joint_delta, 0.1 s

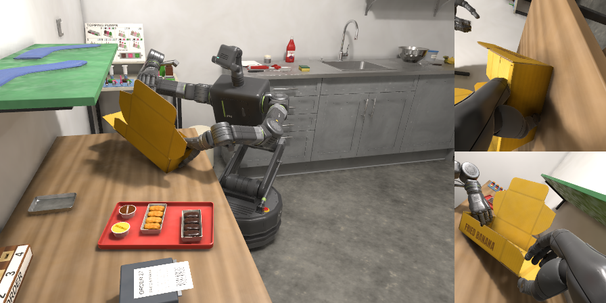R joints 127 71 -62 118 87 -69 29, 535 -243 204, 39 17 -91, 82 38 42, 31, tips 15 24 125, 21 69 125, 4 70 125, -12 71 122, -28 72 109. L joints 104 13 -51 40 108 -80 -108, 744 30 21, 46 -42 -78, 50 85 -16, 3, tips 20 -44 123, 21 -65 126, 4 -59 125, -12 -54 121, -27 -58 109. Torso joints 73. Base. Camera 1689 670 595, -82 -38 -42, -43 90 2

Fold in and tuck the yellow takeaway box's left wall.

R500500500500500500501499t500500500i500500500m500500500r500500500l500500500 L508505481521478479503498t496484493i500513497m500504498r500500500l500500500 B500500500
